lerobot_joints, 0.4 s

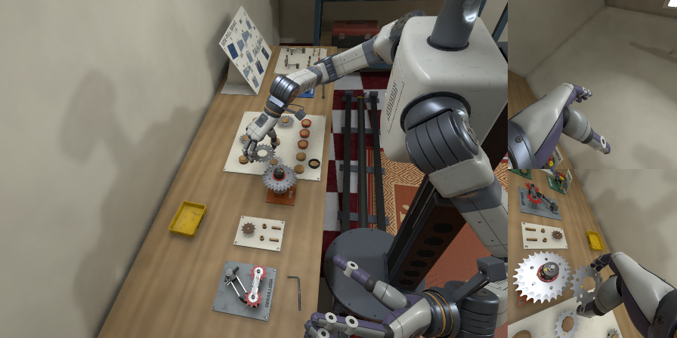R joints 45 30 -59 115 41 -74 22, 485 -13 145, 2 0 -100, 70 72 2, 82, tips 15 -1 124, 24 96 125, 6 96 125, -10 42 58, -22 41 52. L joints -44 13 81 135 114 -22 29, 257 538 448, 95 -30 14, -24 -91 -35, 96, tips 15 12 123, 21 -106 124, 4 -106 125, -13 -107 122, -28 -104 102. Torso joints 778. Base. Camera 287 715 890, 21 -64 -74, -97 -21 -9
{"right_j1.pos": 45.1, "right_j2.pos": 29.6, "right_j3.pos": -58.5, "right_j4.pos": 115.4, "right_j5.pos": 40.9, "right_j6.pos": -74.3, "right_j7.pos": 22.5, "right_grip.pos": 86, "right_thumb_x.pos": 15.1, "right_thumb_y.pos": -1.4, "right_thumb_z.pos": 124.2, "right_index_x.pos": 23.8, "right_index_y.pos": 96.3, "right_index_z.pos": 125.3, "right_middle_x.pos": 6.4, "right_middle_y.pos": 95.9, "right_middle_z.pos": 125.0, "right_ring_x.pos": -9.8, "right_ring_y.pos": 41.6, "right_ring_z.pos": 57.6, "right_little_x.pos": -21.8, "right_little_y.pos": 41.1, "right_little_z.pos": 52.3, "left_j1.pos": -43.8, "left_j2.pos": 12.7, "left_j3.pos": 81.0, "left_j4.pos": 134.7, "left_j5.pos": 114.0, "left_j6.pos": -22.3, "left_j7.pos": 29.3, "left_grip.pos": 100, "left_thumb_x.pos": 15.0, "left_thumb_y.pos": 12.0, "left_thumb_z.pos": 123.1, "left_index_x.pos": 21.1, "left_index_y.pos": -105.6, "left_index_z.pos": 124.2, "left_middle_x.pos": 4.0, "left_middle_y.pos": -106.2, "left_middle_z.pos": 125.3, "left_ring_x.pos": -12.6, "left_ring_y.pos": -106.9, "left_ring_z.pos": 121.5, "left_little_x.pos": -28.1, "left_little_y.pos": -104.4, "left_little_z.pos": 102.2, "t1.pos": 778.1, "forward.pos": 0.0, "left.pos": 0.0, "turn_left.pos": 0.0}

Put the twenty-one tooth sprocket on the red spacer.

{"right_j1.pos": 44.8, "right_j2.pos": 28.9, "right_j3.pos": -59.0, "right_j4.pos": 116.2, "right_j5.pos": 40.0, "right_j6.pos": -75.1, "right_j7.pos": 23.5, "right_grip.pos": 70, "right_thumb_x.pos": 14.2, "right_thumb_y.pos": 6.6, "right_thumb_z.pos": 125.2, "right_index_x.pos": 23.0, "right_index_y.pos": 92.8, "right_index_z.pos": 126.3, "right_middle_x.pos": 6.5, "right_middle_y.pos": 90.5, "right_middle_z.pos": 125.0, "right_ring_x.pos": -9.8, "right_ring_y.pos": 42.6, "right_ring_z.pos": 57.6, "right_little_x.pos": -21.1, "right_little_y.pos": 40.2, "right_little_z.pos": 52.9, "left_j1.pos": -43.8, "left_j2.pos": 12.7, "left_j3.pos": 81.0, "left_j4.pos": 134.7, "left_j5.pos": 114.0, "left_j6.pos": -22.3, "left_j7.pos": 29.3, "left_grip.pos": 100, "left_thumb_x.pos": 15.0, "left_thumb_y.pos": 11.9, "left_thumb_z.pos": 123.1, "left_index_x.pos": 21.1, "left_index_y.pos": -105.6, "left_index_z.pos": 124.2, "left_middle_x.pos": 4.0, "left_middle_y.pos": -106.2, "left_middle_z.pos": 125.3, "left_ring_x.pos": -12.6, "left_ring_y.pos": -106.9, "left_ring_z.pos": 121.5, "left_little_x.pos": -28.2, "left_little_y.pos": -104.4, "left_little_z.pos": 102.2, "t1.pos": 778.1, "forward.pos": 0.0, "left.pos": -0.1, "turn_left.pos": 0.0}
